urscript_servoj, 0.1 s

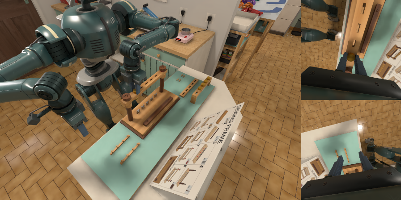R joints 96 80 -85 116 -85 99 -53, 373 -370 242, 0 0 -100, -100 0 0, 48. L joints 93 2 -86 92 92 -95 0, 380 -81 224, 1 0 -100, 100 -1 1, 23. Torso joints 417. Base. Camera 762 -433 712, -43 52 -74, 78 62 -2
servoj([1.6693, 1.3960, -1.4822, 2.0272, -1.4750, 1.7287, -0.9296]) # right
rq_move(143) # right
servoj([1.6156, 0.0271, -1.4927, 1.5988, 1.6130, -1.6515, -0.0012]) # left
rq_move(203) # left
set_torso([0.417])
set_base([0.000, 0.000, 0.0000])

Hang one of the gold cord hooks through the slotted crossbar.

servoj([1.6142, 0.0275, -1.4938, 1.5999, 1.6116, -1.6505, -0.0006]) # left
rq_move(173) # left
